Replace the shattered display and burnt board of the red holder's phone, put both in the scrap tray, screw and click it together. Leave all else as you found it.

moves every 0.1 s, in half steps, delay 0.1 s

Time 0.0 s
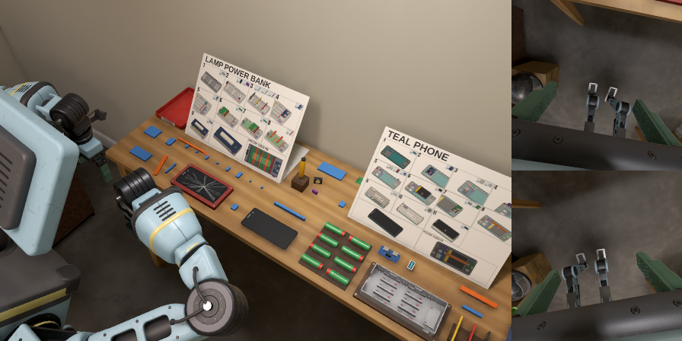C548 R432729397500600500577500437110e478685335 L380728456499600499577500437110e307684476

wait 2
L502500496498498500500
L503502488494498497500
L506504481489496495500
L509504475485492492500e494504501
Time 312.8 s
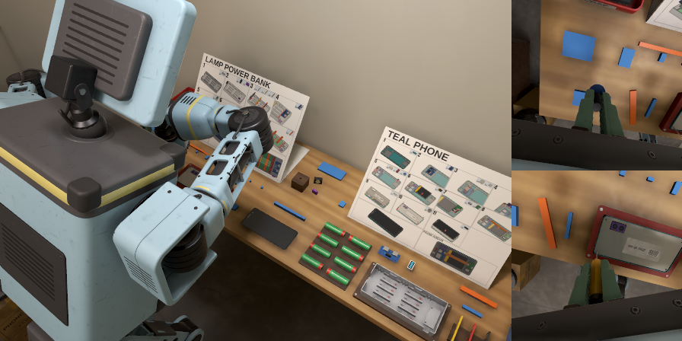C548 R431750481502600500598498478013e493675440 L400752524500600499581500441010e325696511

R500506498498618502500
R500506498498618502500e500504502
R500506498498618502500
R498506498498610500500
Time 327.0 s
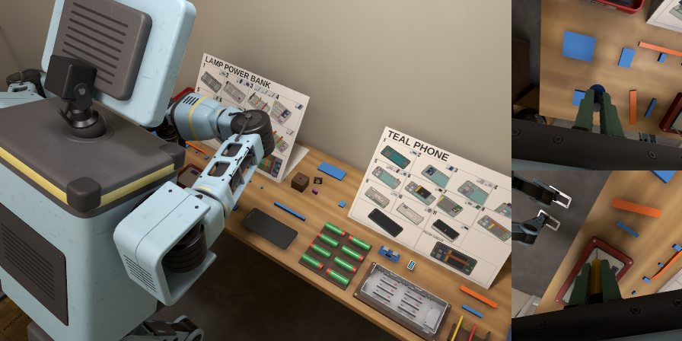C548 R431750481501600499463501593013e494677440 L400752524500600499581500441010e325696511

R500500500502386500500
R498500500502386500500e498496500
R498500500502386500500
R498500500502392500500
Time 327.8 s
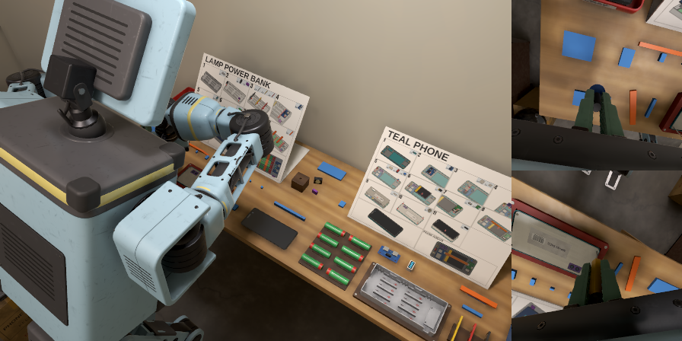C548 R431750481501600499400501492013e493677440 L400752524500600499581500441010e325696511

R500506498500544500500e500500502
R500506500498588500500
R500506500498606500500e500504500
R502506500498608500500
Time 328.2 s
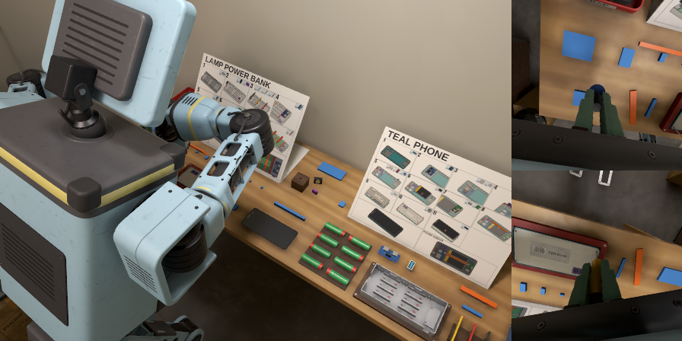C548 R431750481501600499405501532013e493677440 L400752524500600499581500441010e325696511

R502506498500608500500e502502498
R502506498500610500500
R502506498498608500500
R502506498498608500500e500504500
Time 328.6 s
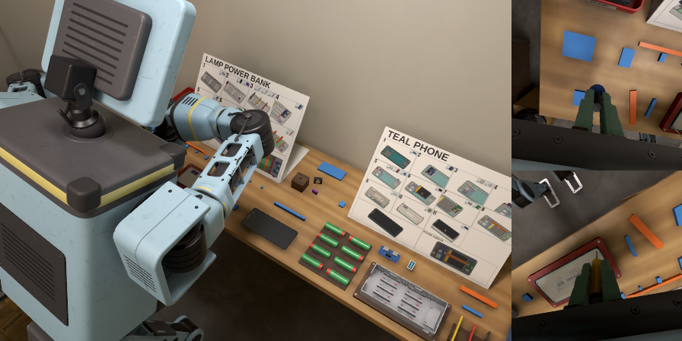C548 R431750481501600500455500589013e494678439 L400752524500600499581500441010e325696511

R502506498498608500500
R502506500496608499500e498502502
R502506500496610499500
R502506498498608500500
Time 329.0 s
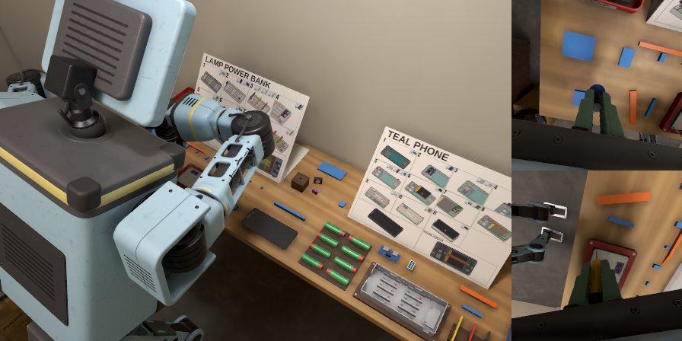C548 R431750481500600500522500598013e494678440 L400752524500600499581500441010e325696511

R502506498498608500500e500504498
R500500500500496500500
hold
hold
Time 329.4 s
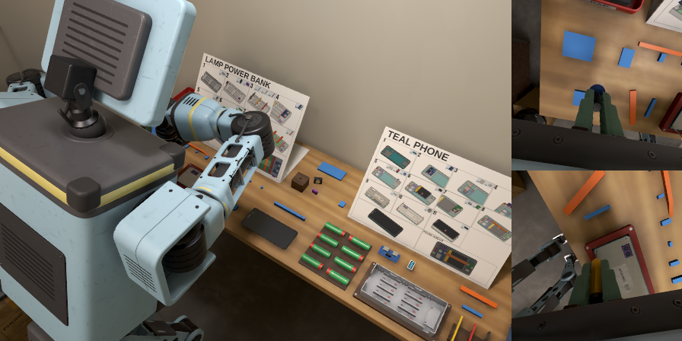C548 R431750481500600500558500581013e494678439 L400752524500600499581500441010e325696511

hold
hold
R500498498
R501494496
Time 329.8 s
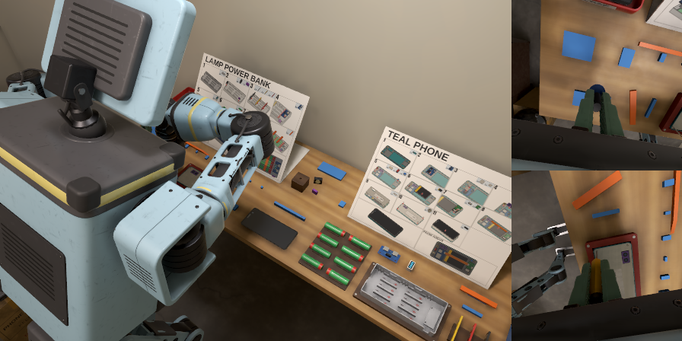C548 R431750481501600500556500583013e494678439 L400752524500600499581500441010e325696511

R501490496
R502490496498494500500
R509490493500458500500
R520490488500420500500
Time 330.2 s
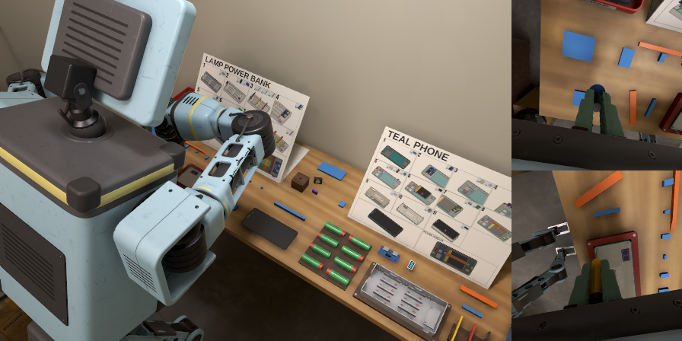C548 R432748480501600499552500586013e495677439 L400752524500600499581500441010e325696511

R535492478500402500500e536486484
R548494468500400500500e550484474
R558496457502402500500e559486465
R566494454502400500500
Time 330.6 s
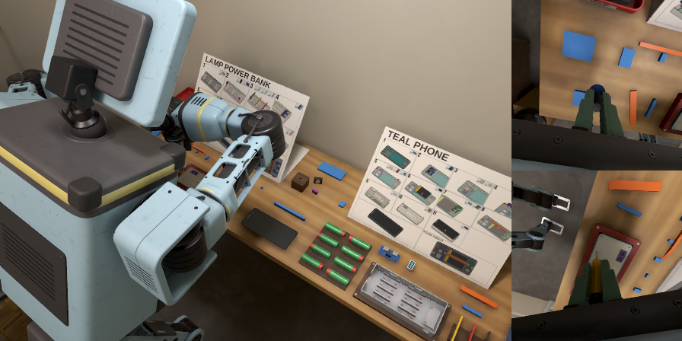C548 R440746475501600499483501599013e505674433 L400752525500600499581500441010e325696511

R569500450500400498500
R567498452500398498500
R562500455500398500500e553486450
R553502462500400500500e544484455
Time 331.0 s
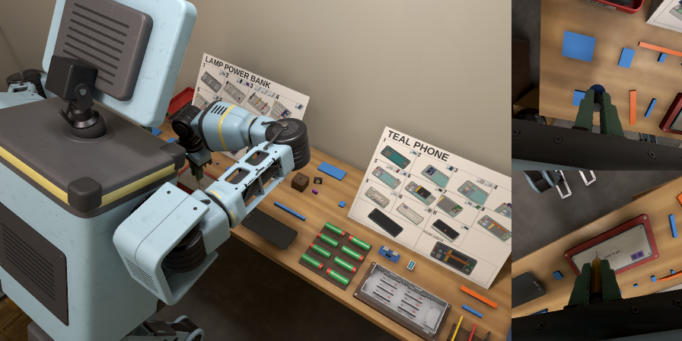C548 R454746464501600500420501561013e519672423 L400752524500600499581500441010e325696511

R540502473500400500500e530488468
R527504481500406500500
R511502491500440498500
hold
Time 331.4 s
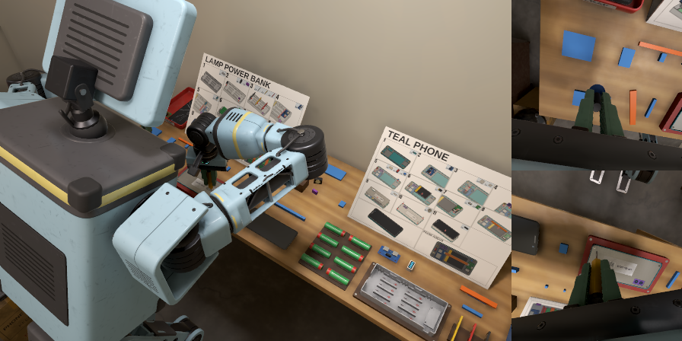C548 R462747459500600499400500496013e523670418 L400752524500600499581500441010e325696511

hold
hold
R500508500
R500514500
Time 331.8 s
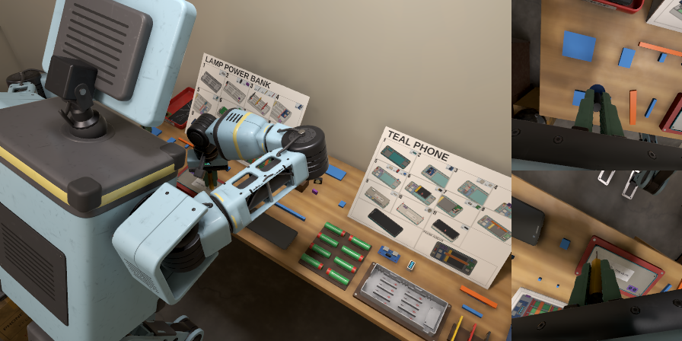C548 R462747459501600499400501492013e523670418 L400752524500600499581500441010e325696511

R500514500
R500508500
R500506500
R502504500500508502500
